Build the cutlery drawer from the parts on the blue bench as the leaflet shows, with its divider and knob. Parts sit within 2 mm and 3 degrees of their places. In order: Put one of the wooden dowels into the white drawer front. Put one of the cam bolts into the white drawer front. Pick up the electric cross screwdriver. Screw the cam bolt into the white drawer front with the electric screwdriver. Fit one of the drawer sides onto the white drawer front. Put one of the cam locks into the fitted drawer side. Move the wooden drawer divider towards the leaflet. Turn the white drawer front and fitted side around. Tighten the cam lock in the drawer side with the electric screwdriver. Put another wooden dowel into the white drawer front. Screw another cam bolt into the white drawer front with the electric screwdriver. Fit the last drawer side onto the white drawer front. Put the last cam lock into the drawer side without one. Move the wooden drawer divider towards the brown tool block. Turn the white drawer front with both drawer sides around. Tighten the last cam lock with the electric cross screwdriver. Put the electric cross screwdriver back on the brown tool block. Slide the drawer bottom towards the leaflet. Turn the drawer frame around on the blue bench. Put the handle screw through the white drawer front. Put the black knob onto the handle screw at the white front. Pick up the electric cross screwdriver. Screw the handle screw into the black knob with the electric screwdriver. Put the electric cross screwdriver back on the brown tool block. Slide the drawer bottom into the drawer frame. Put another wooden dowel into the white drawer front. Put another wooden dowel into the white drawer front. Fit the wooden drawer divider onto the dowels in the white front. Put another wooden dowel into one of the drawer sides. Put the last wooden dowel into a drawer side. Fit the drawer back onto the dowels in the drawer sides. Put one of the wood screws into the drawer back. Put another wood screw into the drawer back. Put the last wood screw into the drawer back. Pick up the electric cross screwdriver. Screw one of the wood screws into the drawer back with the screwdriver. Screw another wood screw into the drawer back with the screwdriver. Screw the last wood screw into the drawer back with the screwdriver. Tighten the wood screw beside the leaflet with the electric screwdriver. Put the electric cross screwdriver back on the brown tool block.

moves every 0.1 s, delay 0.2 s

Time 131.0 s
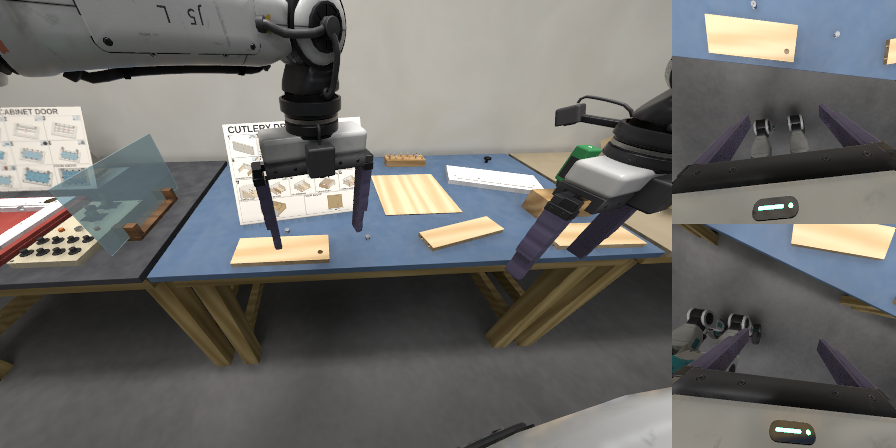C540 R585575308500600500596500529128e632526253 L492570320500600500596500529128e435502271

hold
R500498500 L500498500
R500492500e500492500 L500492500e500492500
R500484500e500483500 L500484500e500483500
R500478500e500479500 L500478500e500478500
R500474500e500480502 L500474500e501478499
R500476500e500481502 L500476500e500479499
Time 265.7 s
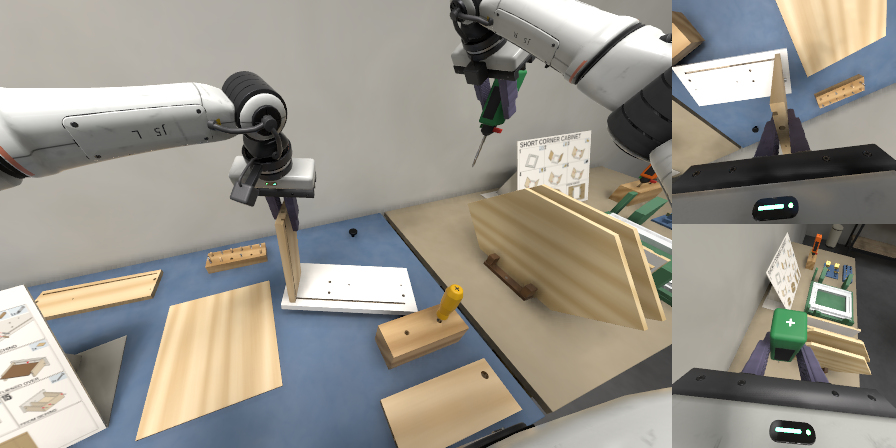C540 R596537392563570532545500411041e586517308 L474582344499595530400498505015e418518274

L464482515
L458479517
L454477517
L455478511
L462483489
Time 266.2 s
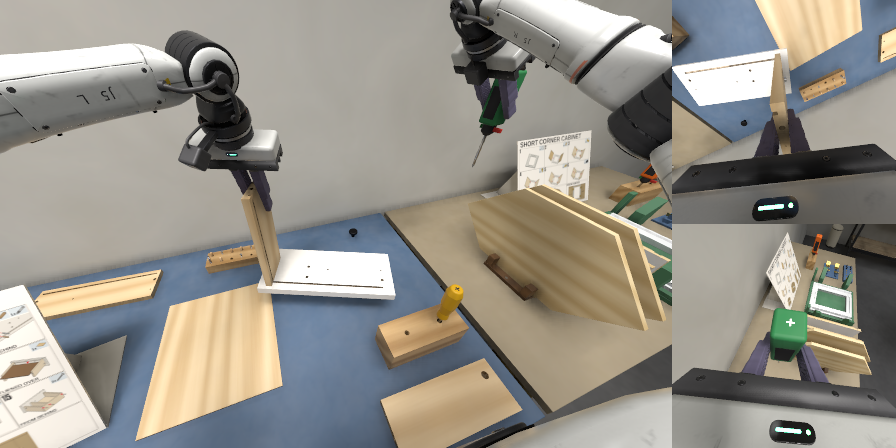C540 R596537392563570532545500411041e586517308 L454573352500595530400498505015e411518271

L470489466
L479494452
L483496448e461497465
L486498448e465498463
L487498450e469501464
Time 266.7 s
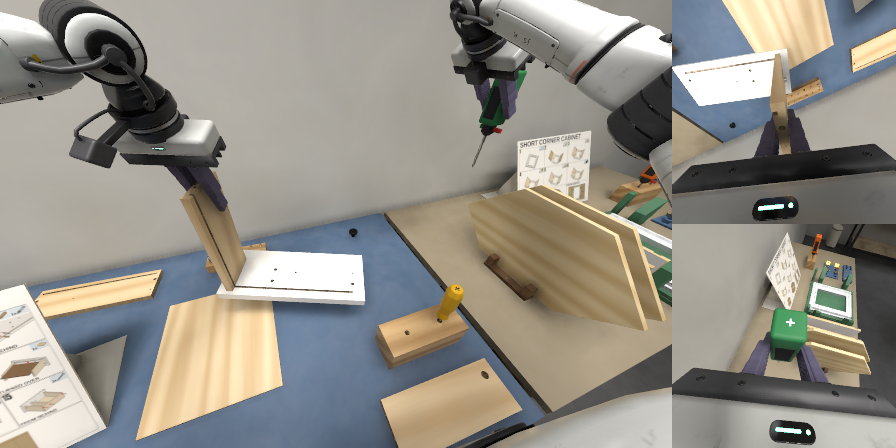C540 R596537392563570532545500411041e586518308 L438569336499595532400497504015e391515257

L489498458e476503470
L492497469e483503477
L497498483e490503487
Le496502495
hold
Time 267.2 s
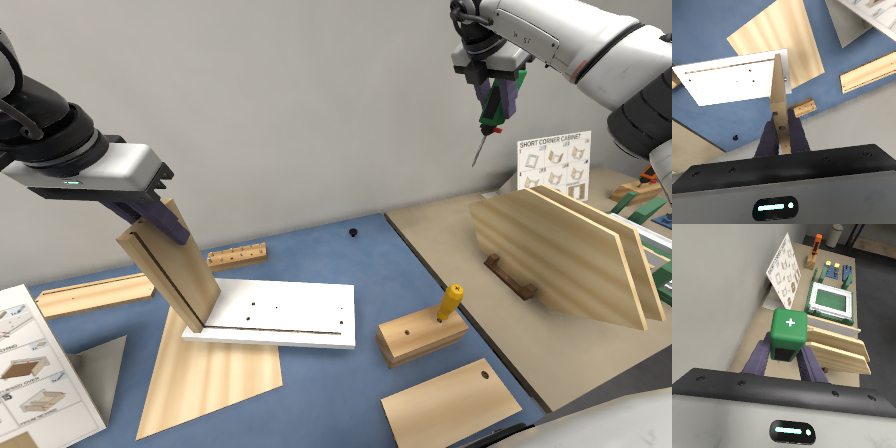C540 R596537392563570532545500411041e586517308 L432569317499595531400498504015e380516243

L501497500500500497500
L501497499500500496500
L501497499
L501497499500500496500 B499500500
B491500500
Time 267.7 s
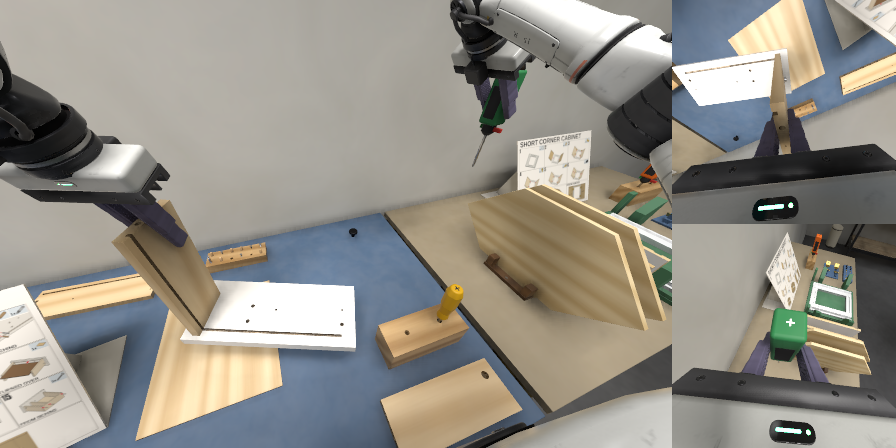C540 R596537392563570532545500411041e586517308 L432569317500595531400499504015e380516243

B478500500
B463500500
B451500499
B444500499
B444500499
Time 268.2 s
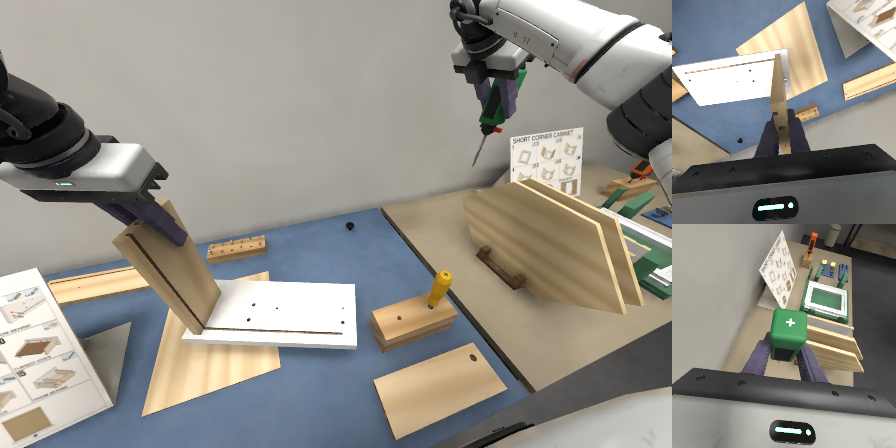C540 R596537392563570532545500411041e586517307 L432569317501595531400499504015e380516243

B449500499
B459500499
B472500500
B487500500
L500499502
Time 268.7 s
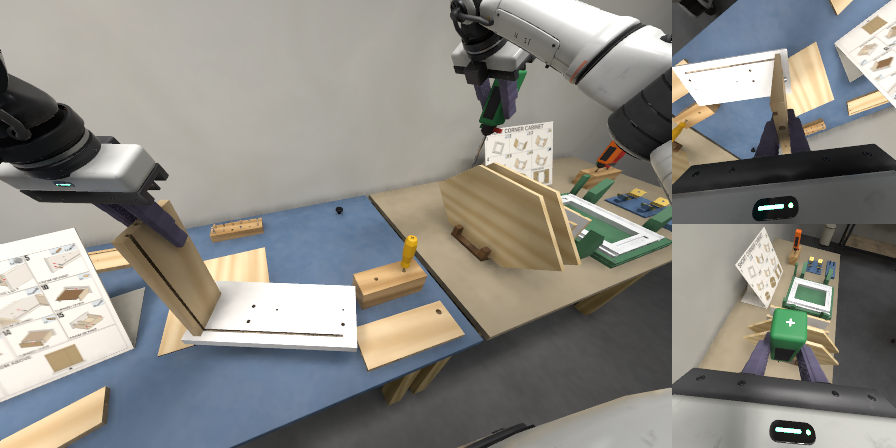C540 R596537392563570533545501411041e586518308 L432569317501595531400499504015e379516244

hold
hold
hold
hold
hold
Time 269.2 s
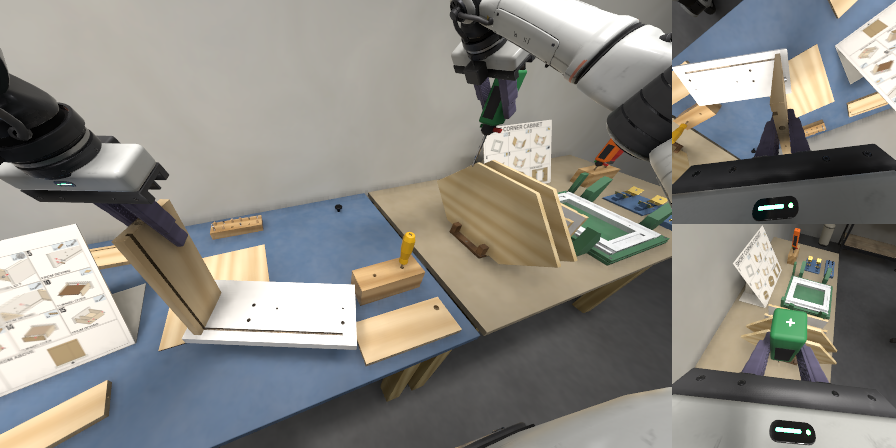C540 R596537392563570532545500411041e586517308 L432569317501595531400499504015e380516243

hold
L504497503499506499500
L508497507498512500500
L511498509497514500500
L511498510498514500500
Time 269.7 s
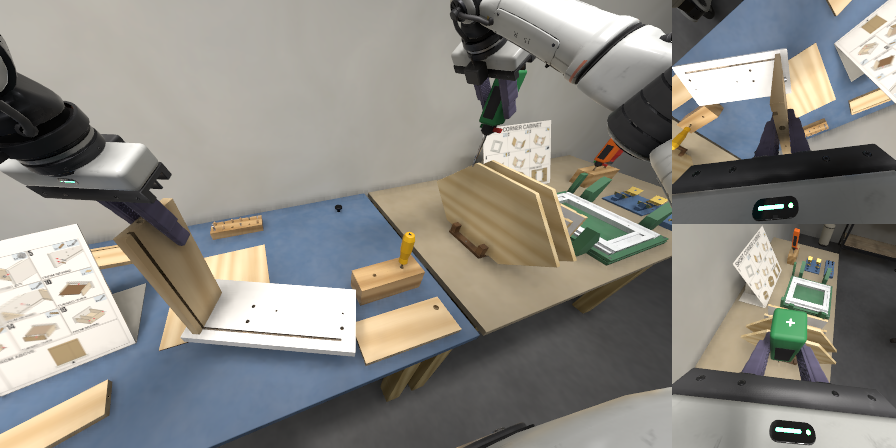C540 R596537392563570532545501411041e586517308 L434569319501596528401497514015e382516246

L510498509498514501500
L510497509497514501500
L511497509497514501500
L511498509497514500500
L510498509497514500500
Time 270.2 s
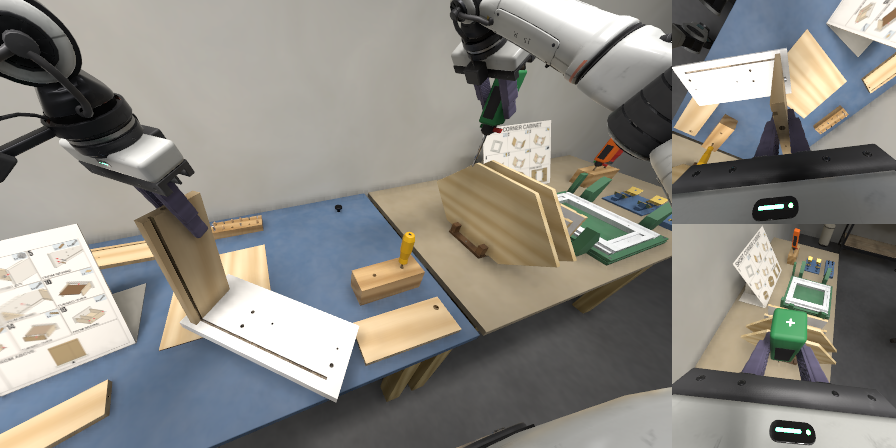C540 R596537392563570532545500411041e586517308 L439569325503597523409493541015e388516254

L510498508497514500500
L510498509497514501500
L510498509497515501500
L510497509496515500500
L510497508496514500500
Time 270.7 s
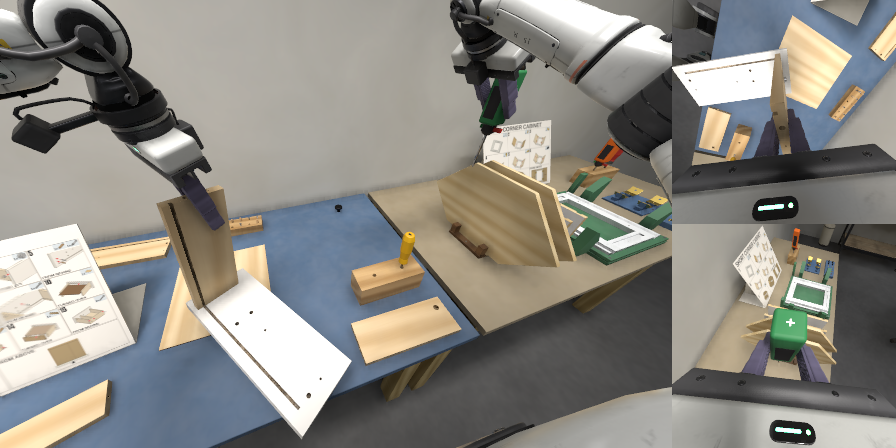C540 R596537392563570532545500411041e586517308 L444569330504598518425491566015e395517261

L511497508496514500500
L510498508497514500500
L510499506496515500500
L510499503496515500500
L511499498496514500500
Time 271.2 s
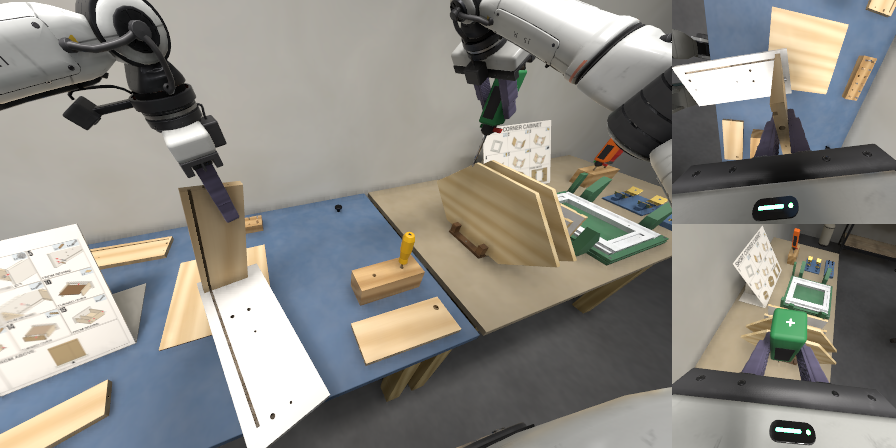C540 R596537392563570532545500411041e586517308 L450569336506599512447493585015e403518267

L511499496496514500500
L511500492495515500500
L510501490494515501500
L511502488494514501500
L511502488495514501500
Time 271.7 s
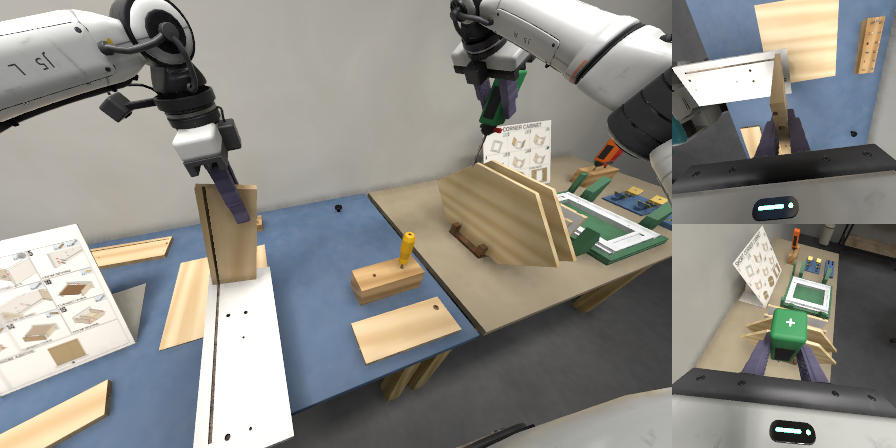C540 R596537392563570532545500411041e586517308 L456571334508600505475497597015e408519271

L511501488495514501500
L510501488494515501500
L511501488494515501500
L511501488495514500500
L510501487495514500500e505499501
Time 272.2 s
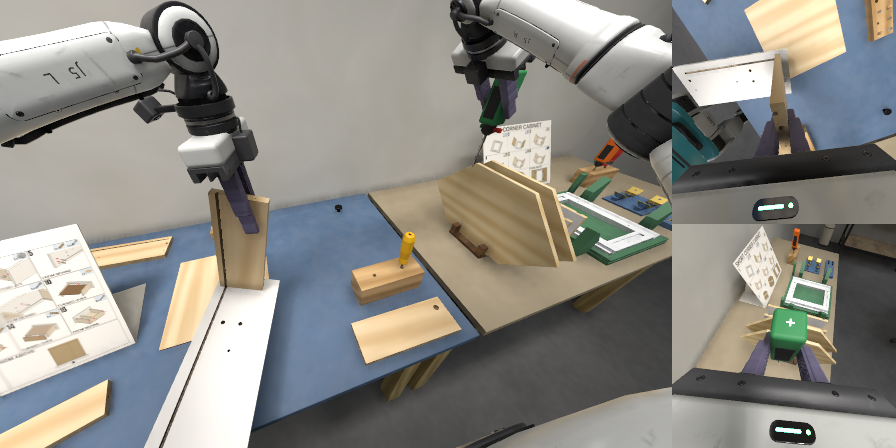C540 R596537392563570532545500411041e586517308 L462573328507600498503502600015e411521273

L510502487495515500500
L510502488494515501500
L511501488494515501500
L510501489495514500500
L510501488496514500500
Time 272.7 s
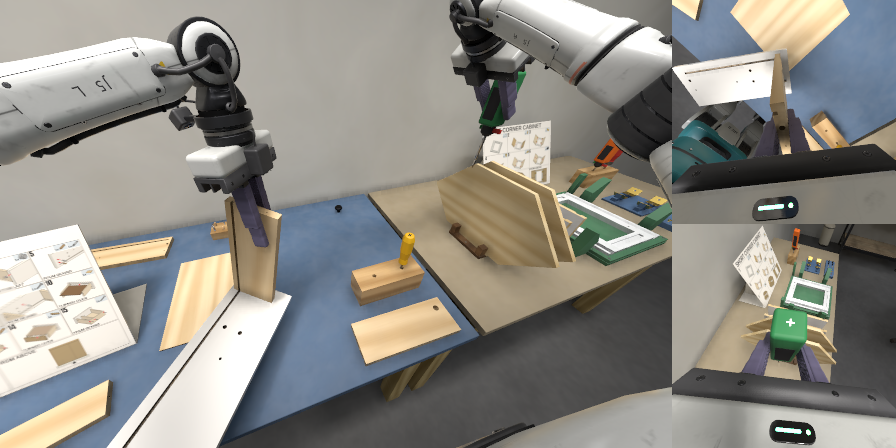C540 R596538392563570532545500411041e586518308 L468575322508599490532507594015e413523274

L510501488496515500500
L510501488495515500500
L511501488495514499500
L511501488495514499500
L510502488496515500500
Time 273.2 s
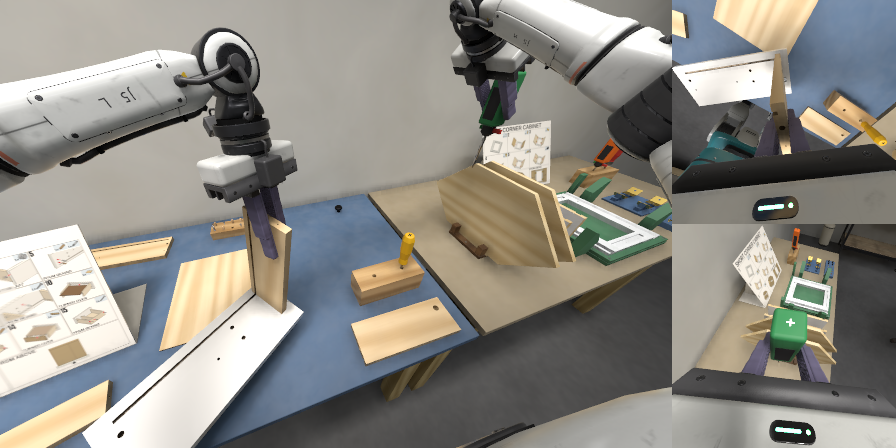C540 R596538392563570532545500411041e586518308 L474577317509598484558508581015e415525276

L509501488496515500500
L510501489496514499500
L511501489496514499500
L510501489496514499500
L510501488497514499500e504498499
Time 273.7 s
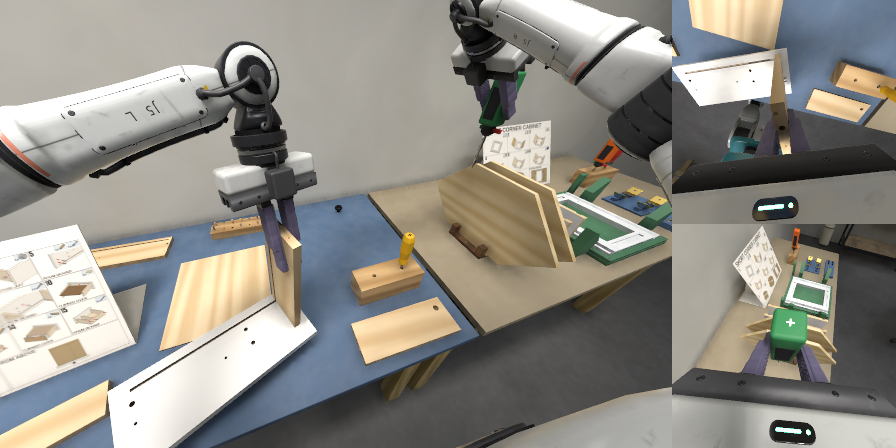C540 R596538392563570532545500411041e586518308 L481580311509597478579506560015e419528278

L510501488497514499500e504494498
L510501489496514499500e506496499
Re498502499 L509501490496514500500e509501501
L508500492497512500500e507503500
L504499495498507501500e504501499
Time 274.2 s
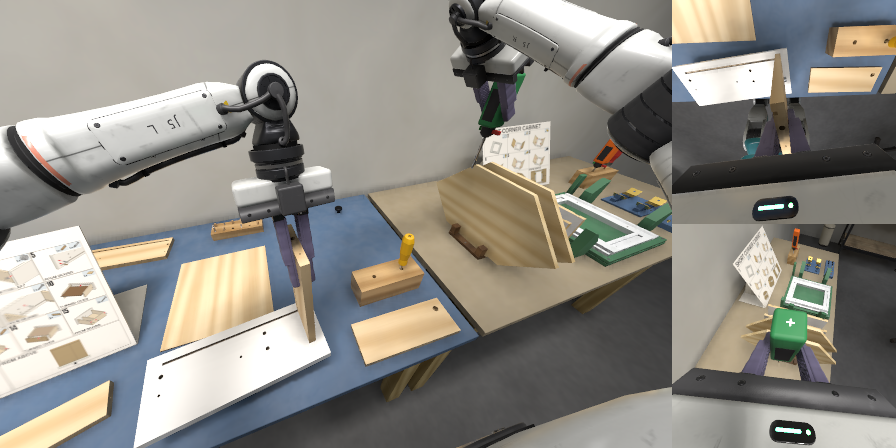C540 R596538392563570532545501411041e586518308 L486582305510595472593501536015e421529278

Le501498500
hold
hold
L500497499500500503500
hold
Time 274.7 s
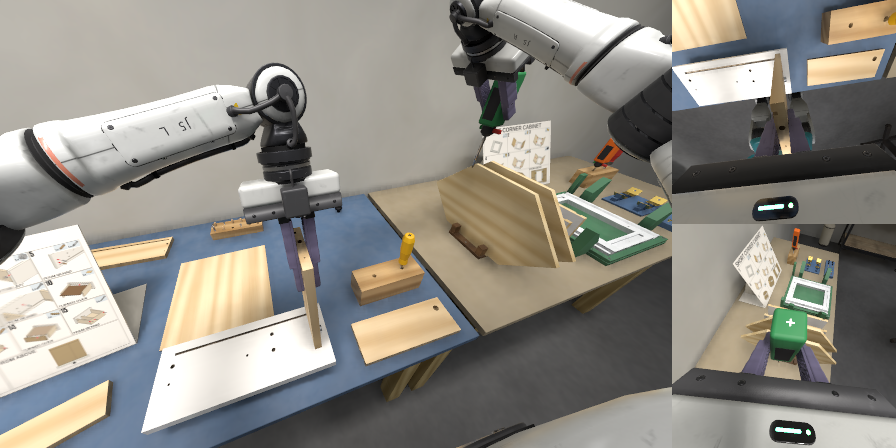C540 R596538392563570532545500411041e586518308 L488582304509595470595500530015e422530279

hold
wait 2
L499498499
L498498498
hold
hold
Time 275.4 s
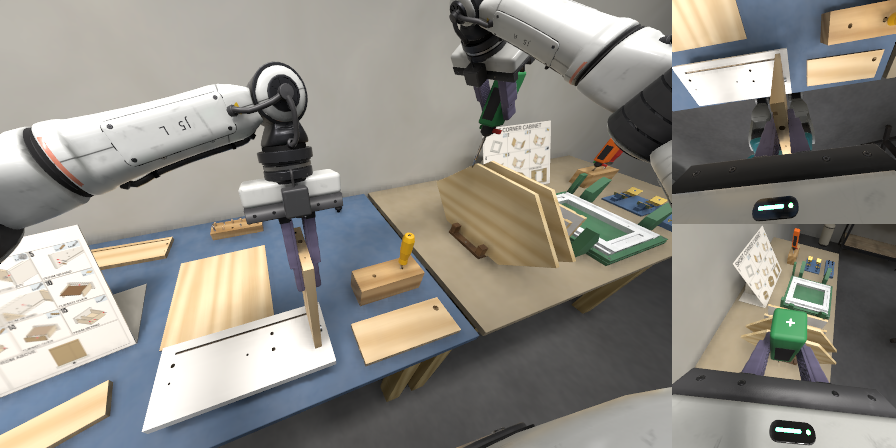C540 R596538392563570532545500411041e586518308 L488582304510595471595500530015e422530279

hold
L499506500
L499514500500501503500
L499518499
L499517500499500503500
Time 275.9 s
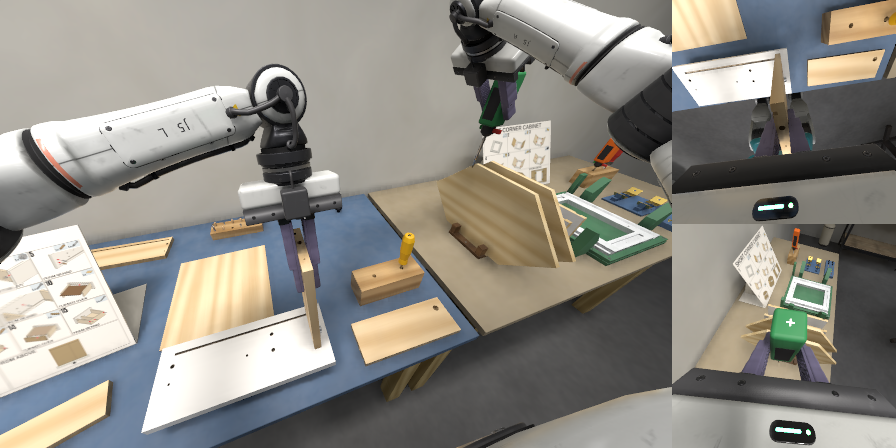C540 R596538392563570532545500411041e586518308 L488585304509595471595500530015e421531279

L499513499
L499509500
L499507499
L499505499
hold
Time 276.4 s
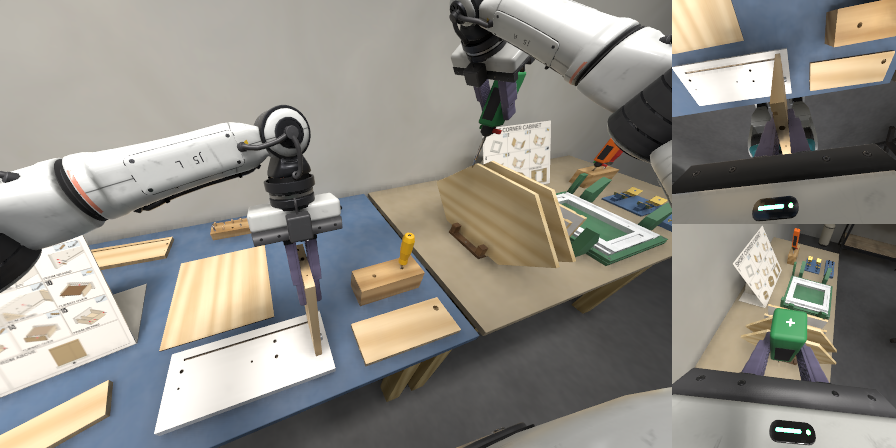C540 R596538392563570532545500411041e586518308 L488593304509595471596500530015e421536279

hold
hold
L499501499500500499529
hold
hold
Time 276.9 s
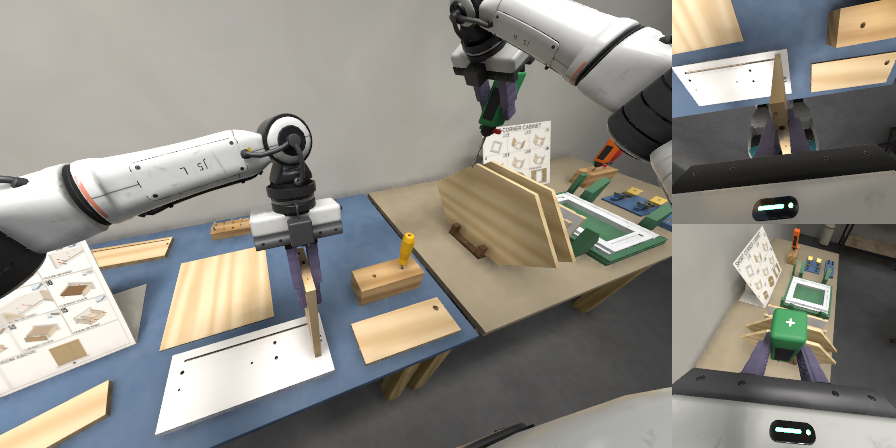C540 R596538392563570532545501411041e586518308 L487594304509595471595500530015e420536279

hold
hold
hold
L499495501
L499487504
L498479506
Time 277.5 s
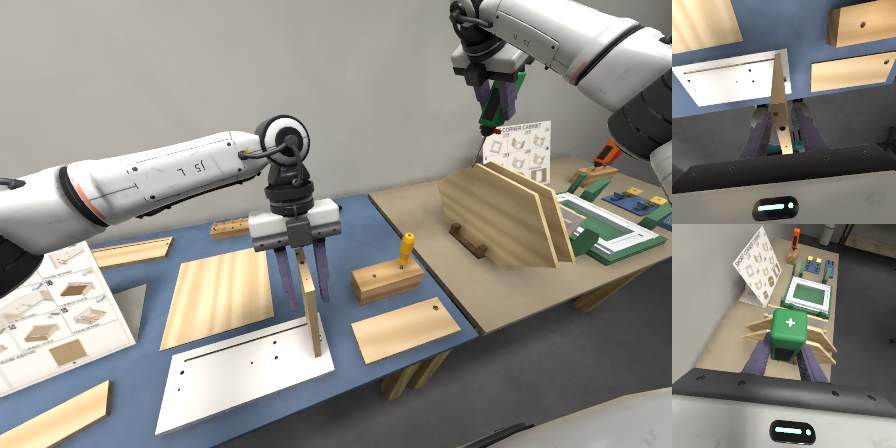C540 R596538392563570532545501411041e586518308 L487595304509595470595500530044e421536279

L498475507
L498474507
L498474507e507482498
L497476507e508477497
L497479506e507480497
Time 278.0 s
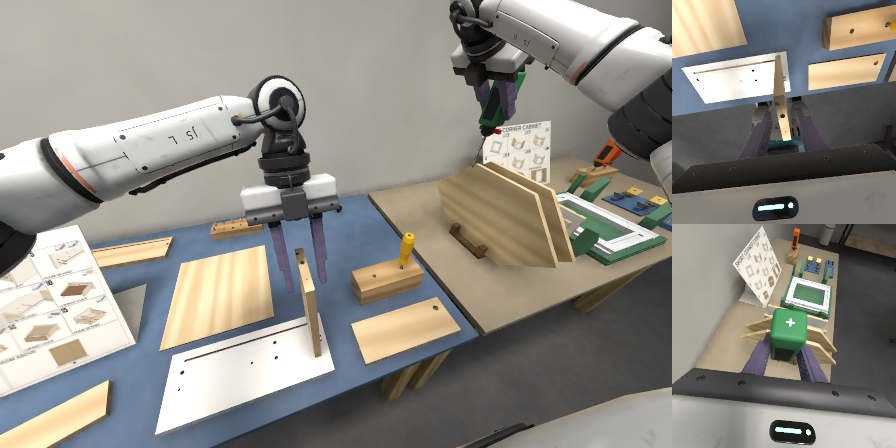C540 R596538392563570532545501411041e586518308 L486582307509595470595500530044e424528279

L499485504
L500493502
hold
hold
hold
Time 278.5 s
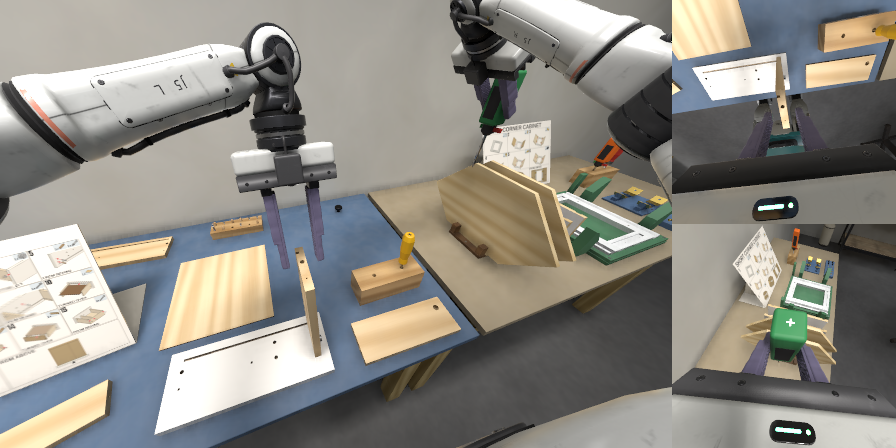C540 R596537392563570532545501411041e586517308 L486574310509595470595500530044e426522278

hold
hold
L500500501
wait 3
B496500500
B484500500
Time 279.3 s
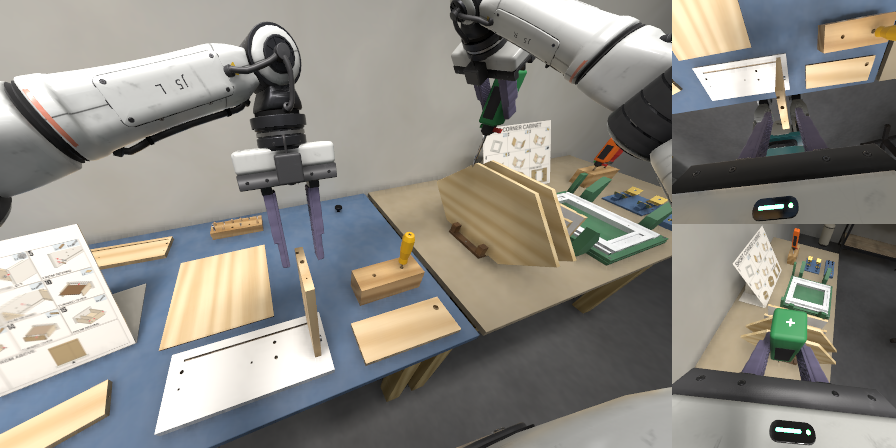C540 R596537392563570532545501411041e586517308 L486574310509595471595500530044e426522278

B468500500
B456500500
B451500500
B455500500
B466500500
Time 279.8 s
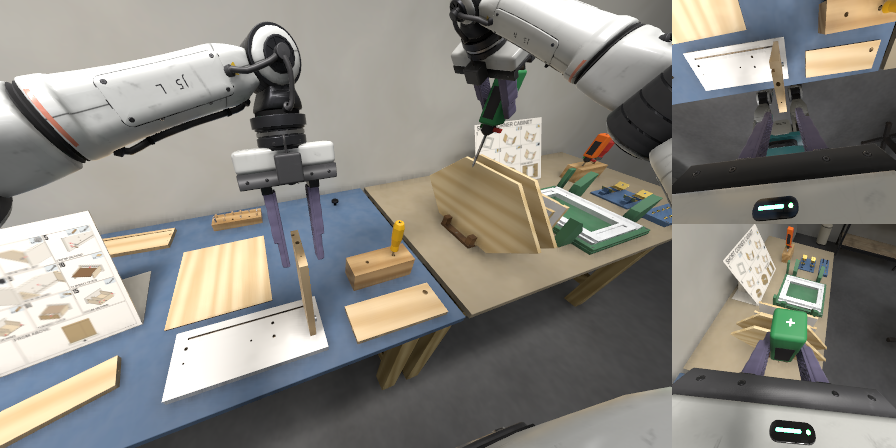C540 R596537392563570533545501411041e586517308 L486574310509595470596500530044e426523279

B482500500
L499501502500500500500
hold
hold
hold
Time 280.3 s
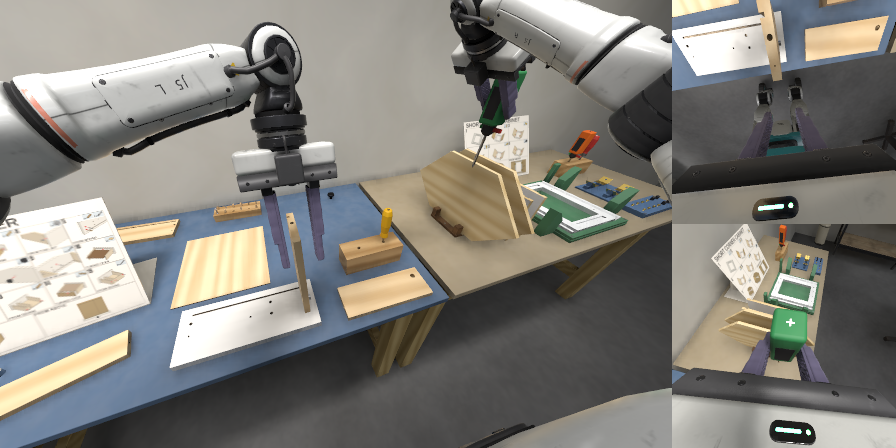C540 R596537392563570533545501411041e586517307 L486574310509595471596500530044e426522278

hold
hold
hold
R493503488499500504500 L499513502507500502500
R486507475498500508500 L498525505513500504500
